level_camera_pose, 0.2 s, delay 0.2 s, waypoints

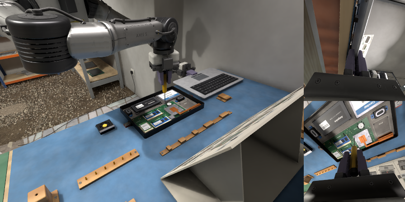R 30 259 548, 0 100 0, 97 0 26, 16. L 219 394 877, 55 0 -83, 0 -100 0, 5. Base. Camera 406, -4 54 84, 100 7 0
R507565387500600500597500526016 L555599469555500417500400500005 B500500500

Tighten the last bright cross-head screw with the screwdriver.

R507565387500600500532500595000 L555598469555500417500400500000
